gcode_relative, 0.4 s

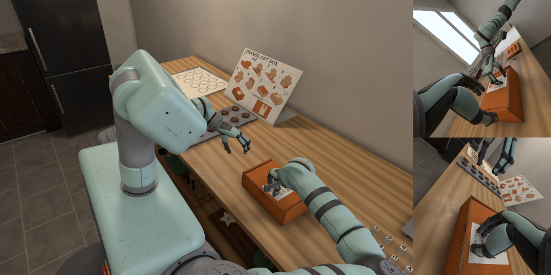R 462 38 85, 1 1 -100, 45 89 1, 25, tips 12 21 104, 18 58 105, 3 58 105. L 418 191 166, 20 -28 -94, -55 76 -35, 50, tips 13 -8 104, 18 -70 106, 3 -70 105. Base. Camera -31 -353 757, 41 68 -61, 86 -51 0

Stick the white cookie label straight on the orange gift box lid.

T1 G91 G1 X-5.9 Y-42.4 Z44.2 A0.0 B0.0 C0.0 S25.1
T1 M100 (thumb) 0.0 -0.3 0.0
T1 M100 (index) -0.9 0.1 -0.1
T1 M100 (middle) 1.1 -0.2 -0.1
T2 G91 G1 X0.3 Y0.1 Z-0.1 A0.0 B0.0 C0.0 S49.9
